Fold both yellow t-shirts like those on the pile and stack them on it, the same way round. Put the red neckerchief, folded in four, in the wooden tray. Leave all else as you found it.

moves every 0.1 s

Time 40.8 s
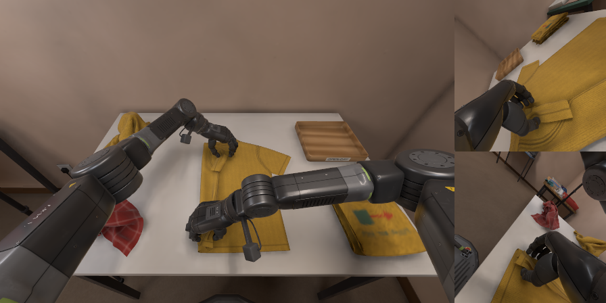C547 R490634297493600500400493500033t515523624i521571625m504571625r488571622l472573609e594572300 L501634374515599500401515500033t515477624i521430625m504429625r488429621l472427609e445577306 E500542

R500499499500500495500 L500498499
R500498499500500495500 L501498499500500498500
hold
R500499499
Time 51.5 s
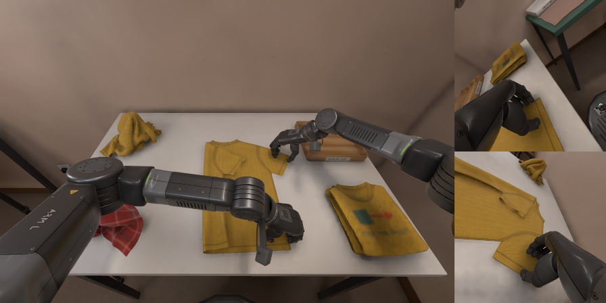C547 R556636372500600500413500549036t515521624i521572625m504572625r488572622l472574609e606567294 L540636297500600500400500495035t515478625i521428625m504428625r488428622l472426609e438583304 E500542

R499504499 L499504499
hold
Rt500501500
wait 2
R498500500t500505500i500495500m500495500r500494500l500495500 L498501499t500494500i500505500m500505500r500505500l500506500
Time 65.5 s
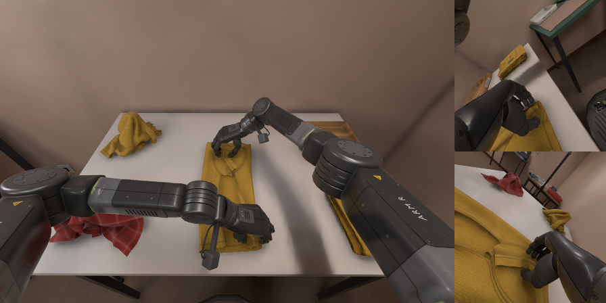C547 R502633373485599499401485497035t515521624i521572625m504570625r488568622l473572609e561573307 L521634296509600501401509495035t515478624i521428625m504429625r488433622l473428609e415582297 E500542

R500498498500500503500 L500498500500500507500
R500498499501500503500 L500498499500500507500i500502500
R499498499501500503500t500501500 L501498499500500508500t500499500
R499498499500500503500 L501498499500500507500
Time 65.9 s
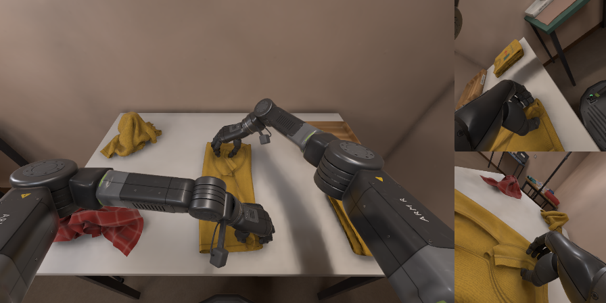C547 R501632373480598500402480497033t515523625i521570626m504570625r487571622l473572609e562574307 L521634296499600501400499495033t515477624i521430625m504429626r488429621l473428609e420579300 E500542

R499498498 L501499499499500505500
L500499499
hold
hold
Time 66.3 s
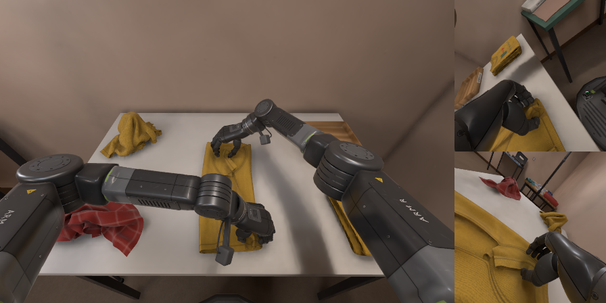C547 R501632373479598499402479497032t515523625i521570626m504570625r487571622l473572609e562574307 L521634296495600500400495495032t515477624i521430625m504429626r488429621l473428609e422578302 E500542

hold
hold
R503498498 L502498500
R506497498500500501500 L503498500500500502500
R510496497e515498499 L505497501500500504500
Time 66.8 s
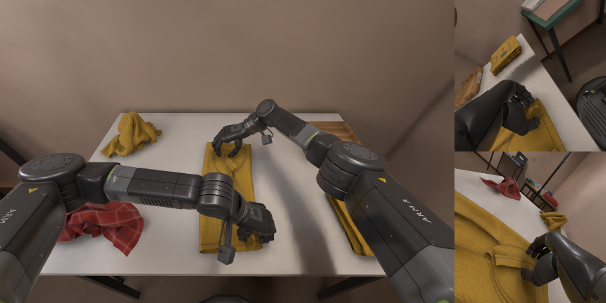C547 R502632372478598499402478497032t515523625i521570626m504570625r487571622l473572609e563575307 L521633296493600500400493495032t515477624i521430625m504429626r488429621l473428609e423577302 E500542

R513496496500501502500e521498499 L506497501500501505500
R515496495500502502500 L505497502500501506500
R514496494500502502500 L504497501500501506500
R512498492500501502500 L503498501500500507500
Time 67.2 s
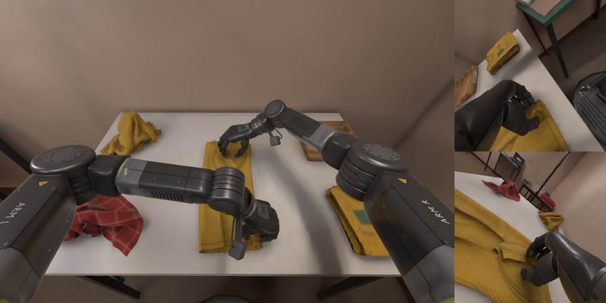C547 R508630371476597500403476499032t515523625i521570626m504570625r487571622l473572609e573574306 L523632297485599499401485496032t515477624i521430625m504429626r488429621l473428609e428575304 E500542

R509499493500501503500 L501499500500501507500
R505504492500501502500 L498501500
R503507492 L494503499500500502500
R499507494 L491503499
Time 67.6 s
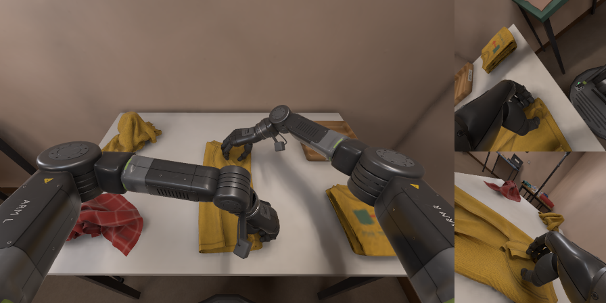C547 R509632368474597500403474500032t515523625i521570626m504570625r487571622l473572609e579576304 L522633297479598499402479497032t515477624i521430625m504429626r488429621l473428609e431573305 E500542

R496502497 L489501499
R491499499 L489500499
R487499499 L489500499
R484498499 L489500499
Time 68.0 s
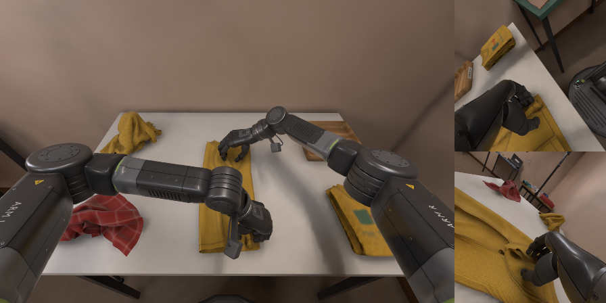C547 R506633368474597500403474500032t515523625i521570626m504570625r487571622l473572609e577577304 L517634297479598499402479497032t515477624i521430625m504429626r488429621l473428609e427573304 E500542

R482498499 L488500499e489496498
R482498499 L488500499
R482499499 L488499500
R483498499 L489499499
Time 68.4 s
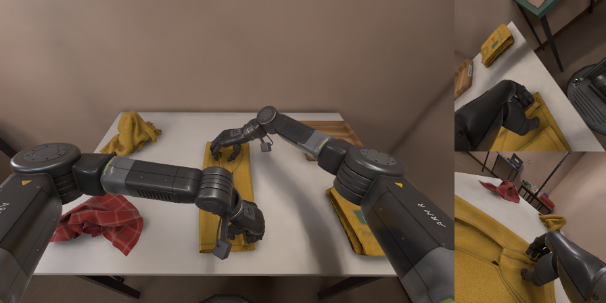C547 R499633368474597500403474500032t515523625i521570626m504570625r487571622l473572609e572577305 L513634297479598499402479497032t515477624i521430625m504429626r488429621l473428609e422572303 E500542

R484498499 L488499499
R484498499 L488499499
R484499499 L487499499
R484499499 L487499499
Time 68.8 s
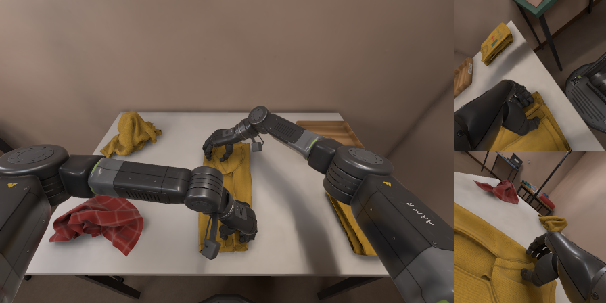C547 R492633368474597500403474500032t515523625i521570626m504570625r487571622l473572609e567577306 L508634297479598499402479497032t515477624i521430625m504429626r488429621l473428609e417572302 E500542

R485499499 L487499499
R485499499e485496501 L488499499
R486499498 L489499499
R489498499 L490499500
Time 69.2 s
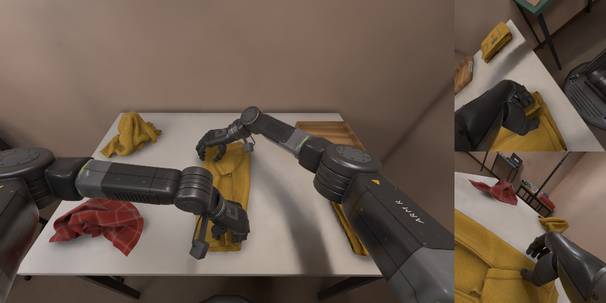C547 R487633368474597500403474500032t515523625i521570626m504570625r487571622l473572609e562576307 L503634297479598499402479497032t515477624i521430625m504429626r488429621l473428609e413571300 E500542

R490498498 L491499499
R492495499 L492495499
R493491499 L494492499
R495487499 L495489500
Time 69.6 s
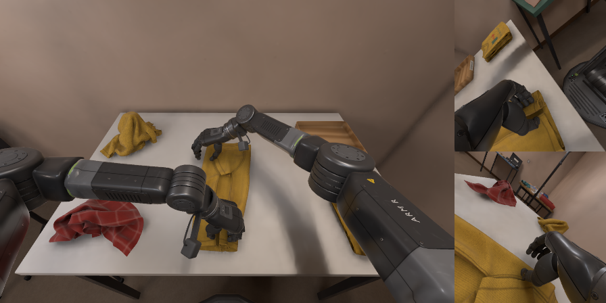C547 R483631368474597500403474500032t515523625i521570626m504570625r487571622l473572609e559575307 L500632297479598499402479497032t515477624i521430625m504429626r488429621l473428609e409570298 E500542

R496487499 L496488500
R498489499 L498489499
R499491499 L499492499
hold
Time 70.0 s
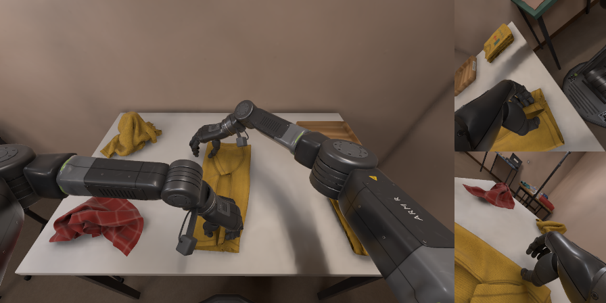C547 R482627368474597500403474500032t515523625i521570626m504570625r487571622l473572609e559574307 L499628297479598499402479497032t515477624i521430625m504429626r488429621l473428609e408568298 E500542

hold
hold
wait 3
R501498498
hold
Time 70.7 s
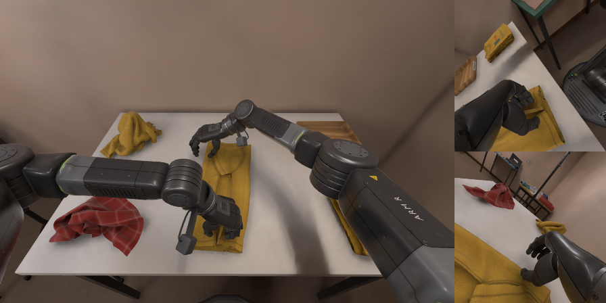C547 R482627368474597500403474500032t515523625i521570626m504570625r487571622l473572609e560573307 L499628298479598499402479497032t515477624i521430625m504429626r488429621l473428609e408568298 E500542

hold
hold
R504495498500501499500 L495496500501499499500
R508490497500502497500 L488492501501497498500
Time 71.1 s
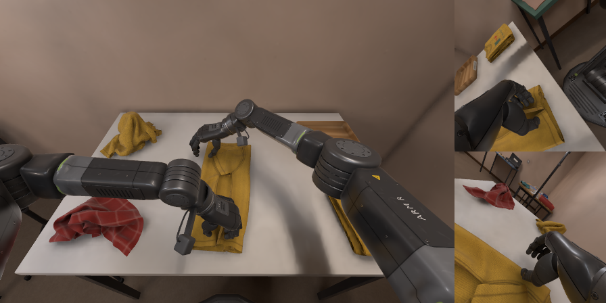C547 R483626367475597500403475501032t515523625i521570626m504570625r487571622l473572609e561573307 L497628298480598500402480496032t515477624i521430625m504429626r488429621l473428609e407568297 E500542

R515483496500504495500 L480488502501493496500
R519478495499505493500 L474485502501491494500
R524475494499506491500e528472502 L468482504501490493500
R526474492499506490500e527468501 L465481506501489492500
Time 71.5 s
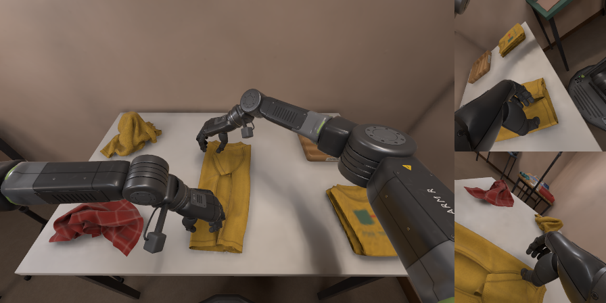C547 R492618366486599501401486508032t515523625i521570626m504570625r487571622l473572609e571565308 L486622299489599499402489483032t515477624i521430625m504429626r488429621l473428609e393565288 E500542

R529476492499506490500e527468498 L465482507501488492500
R530479492499507490500 L468484507502487493500
R532484491499508492500 L471485508501488494500
R533488490499510494500 L474487508501489496500e478489468
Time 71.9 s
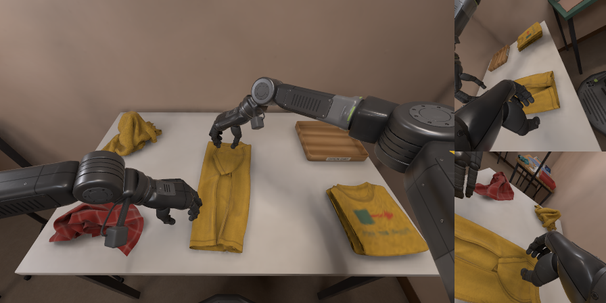C547 R504610363498600500402498519032t515523625i521570626m504570625r487571622l473572609e583553307 L474615303499600500406499466032t515477624i521430625m504429626r488429621l473428609e379562272 E500542

R534492490499511497500 L475488509500490498500
R535492490500512499500 L477488510500490499500
R536494488500513500500 L478489511500491500500
R536493487500513500500e535486481 L479489511500491501500
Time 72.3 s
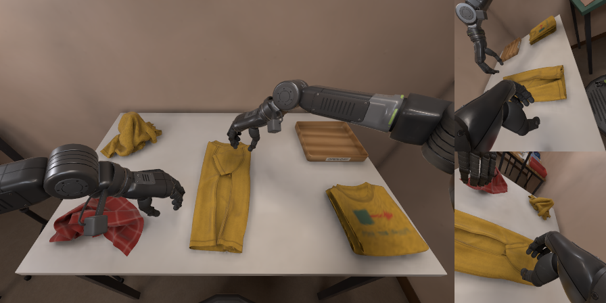C547 R518608359500600501407500536032t515523625i521570626m504570625r487571622l473572609e596548301 L464611308501600500411501454032t515477624i521430625m504429626r488429621l473428609e374558262 E500542

R536493487500513500500e532484480 L479490511500491501500
R536494487500512500500e530487479 L480491511500491500500
R537495486499513500500e531489476 L481491513500490500500
R538497485499513500500e529493476 L483491513500490500500
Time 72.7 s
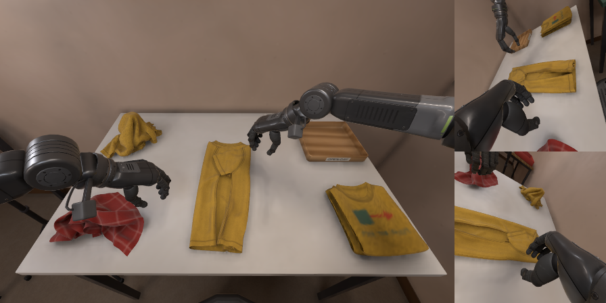C546 R533606354500600500415500552032t515523625i521570626m504570625r487571622l473572609e609542293 L456608313500600500418500442032t515477624i521430625m504429626r488429621l473428609e371556256 E500542

R539497485500513500500e529492473 L485492513500491501500
R539497485500512500500e528494472 L486494513500491501500
R536497485500511500500e525497473 L489496513500492500500
R532500486499510500500e521500476 L491498511500493500500
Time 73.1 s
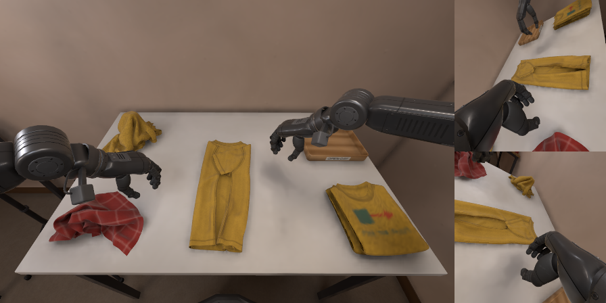C547 R548605348500600500425500566032t515523625i521570626m504570625r487571622l473572609e621540281 L450606318500600500426500433032t515477624i521430625m504429626r488429621l473428609e370555255 E500542

R524497490500508500500 L494496510501494500500
R517498493500506500500 L496498506501496500500
R510500496
hold
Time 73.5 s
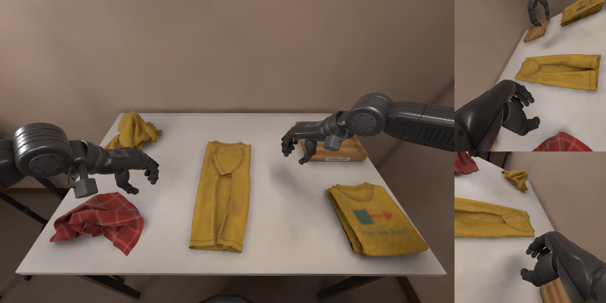C546 R554605346499600500430499571032t515523625i521570626m504570625r487571622l473572609e626540275 L449606321500600500429500430032t515477624i521430625m504429626r488429621l473428609e370556255 E500542

R500499499 L500499500
hold
hold
R497500495500501501500t500495500i500505500m500505500r500505500l500506500 L502500497500499500500t500505500i500494500m500495499r500495500l500494500
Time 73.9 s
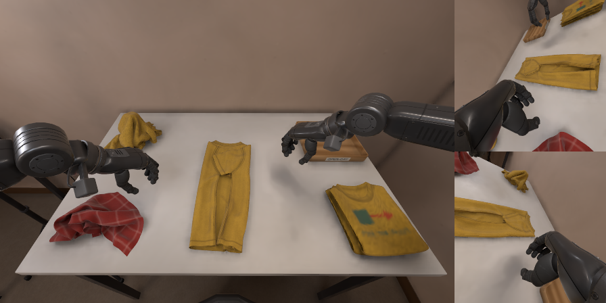C546 R554605345500600500430500571032t515523625i521570626m504571625r487571622l473572609e626540275 L449606321500600500429500430032t515477624i521430625m504429626r488429621l473427609e370556255 E500542

R494501489500503502500t500494500 L505501496499497499500
R489502482499506503500t500495500i500505500 L509502493499496497500m500496500
R485503477499508504500 L512503491499495496500
R481505473499509505500 L514506489498494495500t500501500
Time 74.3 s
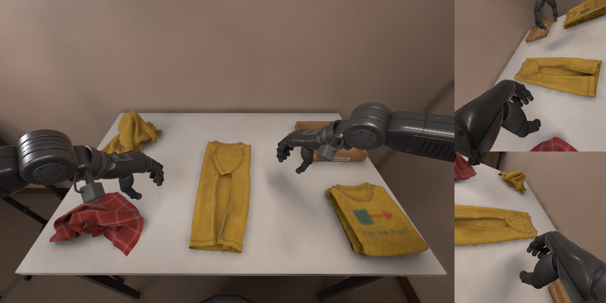C546 R549607338495600499436497577043t515518625i521576626m504575625r487576622l473578609e627540274 L453607318504600499434502425042t515481624i521424625m504424625r488424621l473422609e370556255 E500542

R479508470498511505500 L516508488498493495500
R478510469498511505500 L517509488498493494500
R477510470498512506500e499508503 L518509488498493494500
R477510471498512506500 L518510488498492494500
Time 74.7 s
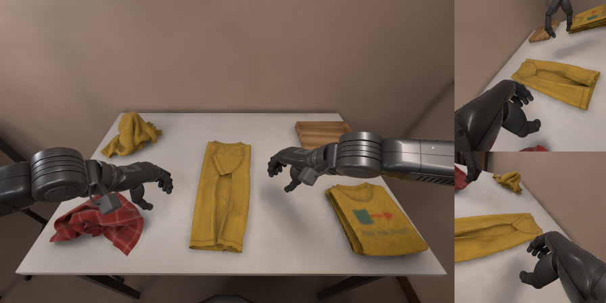C546 R539611326487599498450495586043t515518625i521576626m504575625r487576622l473578609e628543273 L460611314513599497442505419043t515482624i521424625m504424625r488424621l473422609e371558256 E500542

R476511471498511506500 L519511487498492494500
R476513472498511506500 L518513487498492495500
R476513473499512507500 L519513488498493495500
R476513474499512507500 L519513488498493494500
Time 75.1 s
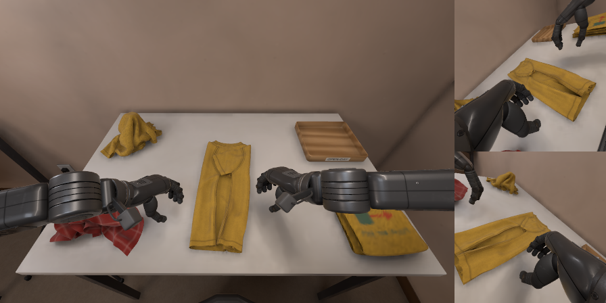C546 R531616316480598499462493592043t515518625i521576626m504575625r487576622l473578609e625551278 L467616309519598496450506414043t515482624i521424625m504424625r488424621l473422609e373562259 E500542

R476513474498511506500 L519513487498493494500
R476514475499508504500e480521523 L519514487498494496500
R475515476499505503500 L520515487499497498500e510516515
R475517476 L521517487500499499500e512517517
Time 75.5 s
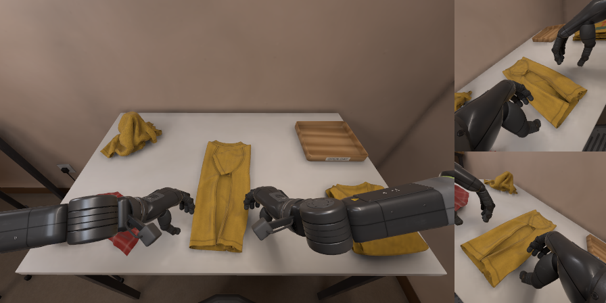C546 R519622305473596500475493596043t515518625i521576626m504575625r487576622l473578609e617560286 L476622304526596495457507410043t515482624i521424625m504424625r488424621l473422609e376569264 E500542

R475518478 L521517487
R476518480 L521517487
R479515483 L518515489
R485512487 L514512492
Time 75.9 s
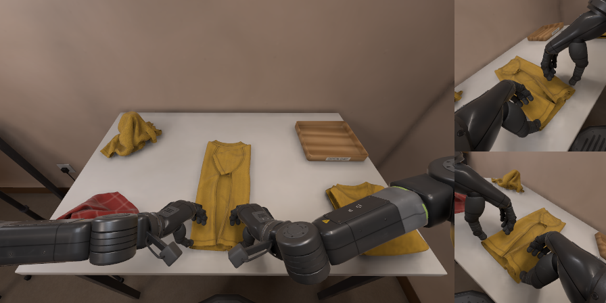C547 R510629297473596500475493596043t515518625i521576626m504575625r487576622l473578609e606570294 L484629299526596495458507410043t515482624i521424625m504424625r488424621l473422609e381577269 E500542

R490509491 L509509494
R495505495 L505504496
R498501498 L502501498
hold
hold
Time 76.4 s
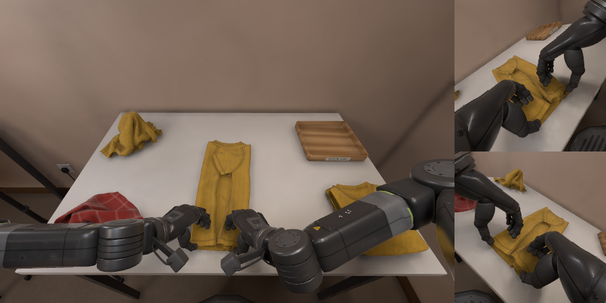C547 R508631296473596500475493596043t515518625i521576626m504575625r487576622l473578609e602574295 L485631298526596495458507410043t515482624i521424625m504424625r488424621l473422609e383580271 E500542

hold
hold
hold
R501500501
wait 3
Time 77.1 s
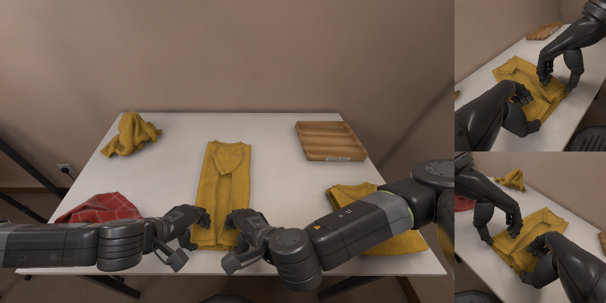C547 R508631296473596500475493596043t515518625i521576626m504575625r487576622l473578609e602574295 L485631298526596495458507410043t515482624i521424625m504424625r488424621l473422609e383580271 E500542

R500503499502500499500 L501503499501500500500
R500507499503500499500 L501508499503500500500
R500510498504500499500e495508500 L501510498504500500500
R500510498504500500500e495508500 L500510498504499500500
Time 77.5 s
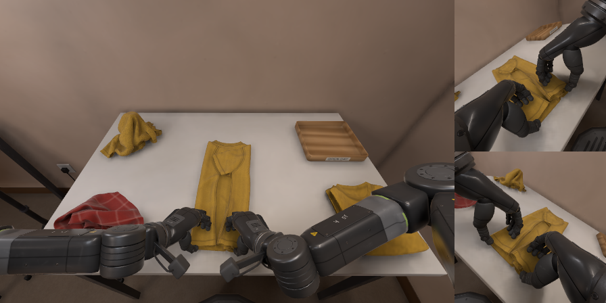C546 R508634296474596504474489596043t515518625i521576626m504575625r487576622l473578609e601576295 L486634298526597499457511410043t515482624i521424625m504424625r488424621l473422609e384583270 E500542

R500510498504500500500e495509499 L501509499504499500500
R500510498503501499500 L501509499503500500500
R500506499 L501505499
hold
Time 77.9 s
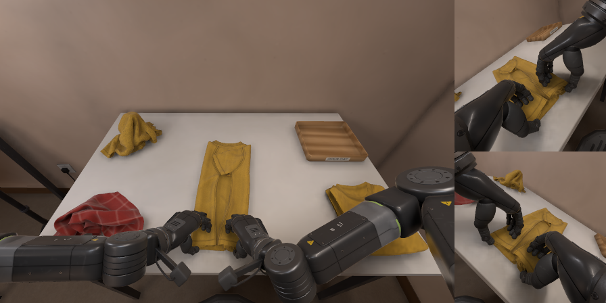C546 R508636296475596508475486596043t514518624i521576626m504576625r487576622l473578609e599579296 L486637298526596503458514410042t515481624i521424625m504424625r488424621l473422609e384585268 E500542

R500503500500500500500
Rt501499500 Lt500502501
hold
R500503501t501506500i500494500m500495500r500495500l500496500 L500503501t500497501i500504501m500505500r500504500l500504500
R500503502t501505500 L501503502t500496500i500504500
R500503503i500494500r500494500l500496500 L501503503i500505500m500505500r500504500l500504500
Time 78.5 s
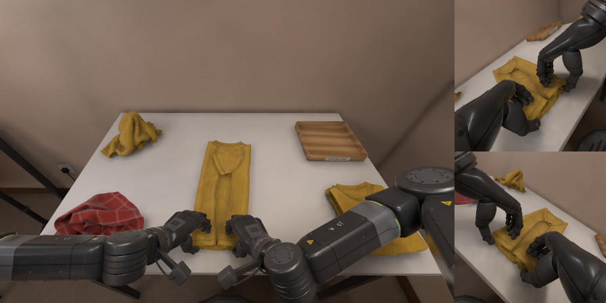C546 R508637296475596507475486596035t515521624i521571626m504572625r487572622l473575609e599579296 L486636298526597502458513410037t515479625i521427625m504429625r488427621l473425609e384585269 E500542

R500503504t500504500i500494500m500495500r500494500l500496500 L501503504501499500500t500495500i500506500m500505500r500504500l500505500
R500502504i500494500m500495500r500494500l500496500 L501503504t500496500m500505500r500504500
R500502504i500494500r500494500l500496500 L501503503t499496500i500505500m500505500r500504500l500505500
R500502503t499504500i500494500m500495500r500494500l500495500 L501503503t499496500i500506500m500505500r500504500l500505500
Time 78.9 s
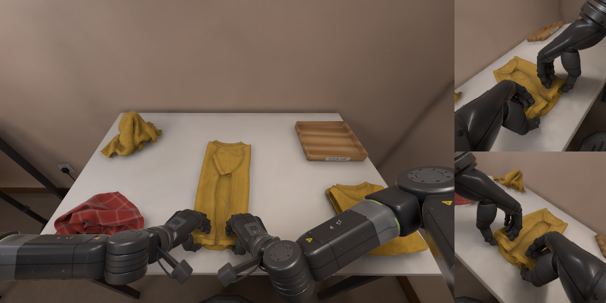C546 R507637297475596508475486596028t516524624i521565626m504568625r487566622l473571609e599579296 L486637299526597503458514410029t516476624i521433626m504433625r488432621l472430609e384585269 E500542

R500502503t499504500i500494500m500495500r500494500l500495500 L502502504t499496500i500506500m500505500r500504500l500505500
R500502503t499504500i500494499r500494500l500495500 L502502504t499495500i500506500m500506500r500504500l500505500
R500502503t500505500i500493499m500495500r500494500l500495500 L501502503t499495500i500506500m500506500r500504500l500505500
R500502502t500505500i500494500r500494500l500495500 L501502503t499495500i500506500m500505500r500504501l500505500
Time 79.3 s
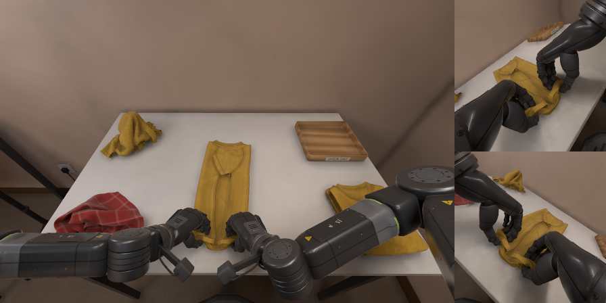C546 R507637298475596508475486596018t515527624i521558625m504563625r487559622l472565609e599579296 L487637300526596503458514410017t516471625i521440626m504439626r488437621l472436609e385586269 E500542

R500502502t500505500m500496500r500494500l500494500 L501502502t499495500i500506500m500505500r500504501l500506500
R500502502t500505500i500495500m500496501r500494500l500494500 L501502502t500495500i500506500m500505500r500504500l500506500
R500502502t500505500i500494499r500494499l500494500 L501502502t500494500i500507500m500505500r500505500l500506500
Rt500506500i500494499m500496501r500494499l500494500 Lt500494500i500507499m500505500r500505500l500506500
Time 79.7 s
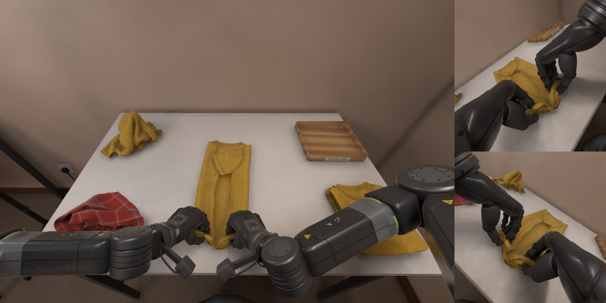C546 R507637299475596508475485596009t515532625i521553626m504557625r487552622l472557610e599578296 L487636301526596504458515410008t515468625i521446626m504444626r488442621l472443609e385586270 E500542

Rt500507499i500494498m500496500r500495499l500494500 Lt500492499i500507498m500505500r500505500l501506500
Rt500508499m500496500l500494500 L500503500t500489497i499507498m500503499r500506500l501506500
Rt500504499m500495500l501495500 Lt502473490i498515494m500507497r500508500
Rt500506498i499499499m500501500 Lt504459479i497522489m501511494
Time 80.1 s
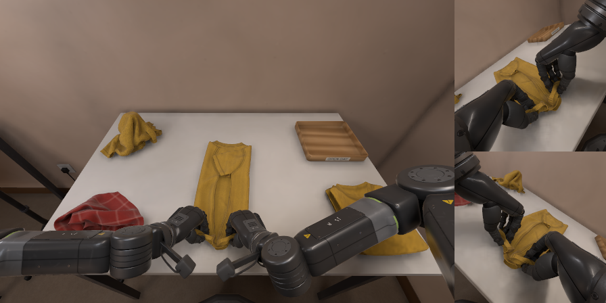C546 R507636299475596508475485596005t515533626i522551626m504554625r487548622l472550610e599578296 L487636301526596504458515410003t516465625i520448626m504447625r488448622l473450610e385586270 E500542

Rt501521493i498490496m500497498 Lt505457476i498526487m501512494r501508497
Rt503536484i497482492m500493496
Rt505544476i497476488m501489495
Lt504459477
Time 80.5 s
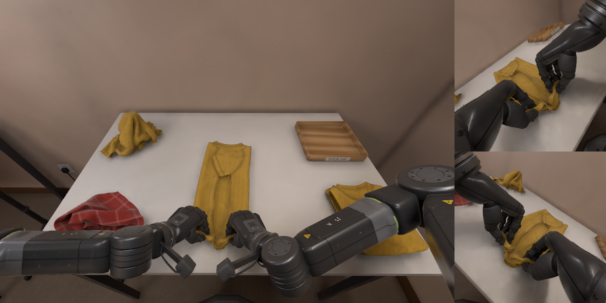C546 R507637299475596508475485596001t516536625i522551626m505553624r487548621l473549610e599578296 L487636301526596504458515410000t517463624i521448626m505448625r488454620l473451609e386586270 E500542

hold
hold
Ri497475488
Rt505542477
R501501501 L500502499
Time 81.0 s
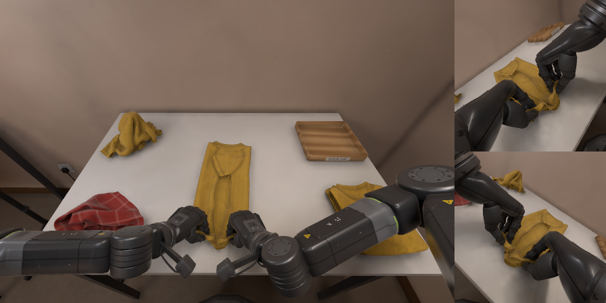C546 R507637299475596508475485596001t516536625i521551626m506553624r487548621l473549610e599578296 L487636301526596504458515410000t517463624i521448626m505448625r488454620l473451609e385586270 E500542

R502499501i497475487m499490495 L499499500
R502495502 L499495501m500511494
R503490503 L498491503
R504486505 L497486504
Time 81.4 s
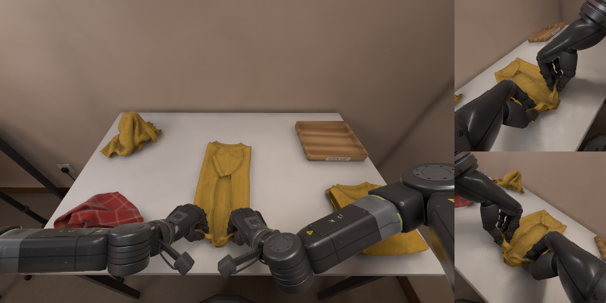C547 R508634300475596508475486596000t516537625i522552626m504553624r487548621l473549610e600577296 L486634301526597503458514410000t517462624i521447626m506448625r488455620l473451609e385584270 E500542

R505483505e507483501 L497482505e496485504
R505481505 L497481505
R505482504 L497482505
R504486504 L497486503
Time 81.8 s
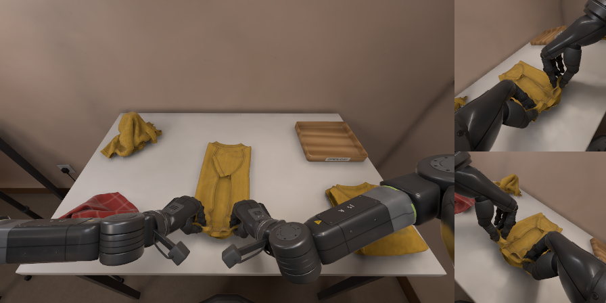C546 R509628302475596508475486596000t516537625i522552626m504553624r487548621l473549610e603571296 L485628304526596503458514410000t517462624i521447626m506448625r488455620l473451609e384579272 E500542

R503489503 L498489503
R502492502 L499492502
hold
hold
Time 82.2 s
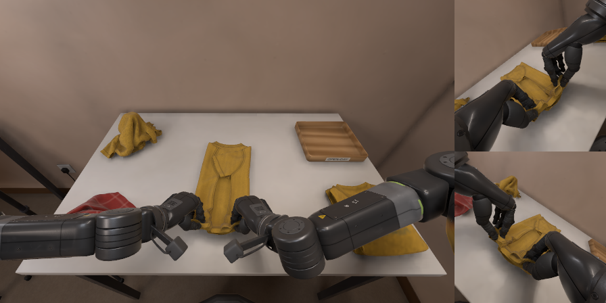C546 R510625303475596508475486596000t516537625i522552626m504553624r487548621l473549610e604569296 L485625304526596503458514410000t517462624i521447626m506448625r488455620l473451609e383577272 E500542

hold
R501499499
R501498500 L500498501
R501494503 L500494503
R501490507 L500489506
R501484510e503483502 L500485510
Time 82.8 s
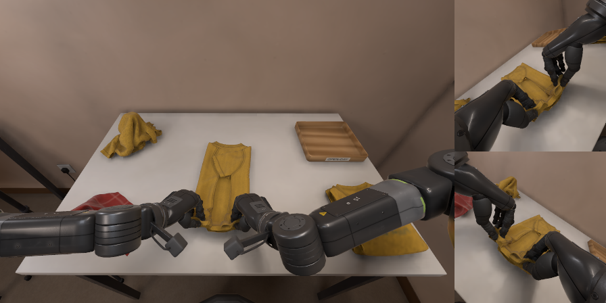C546 R510623304475596508475486596000t516537625i522552626m504553624r487548621l473549610e605567296 L485623306526596503458514410000t517462624i521447626m506448625r488455620l473451609e383576273 E500542

R502481514 L501481514
R502478518 L501478518
R502478520 L501477520
R502478521 L502479522
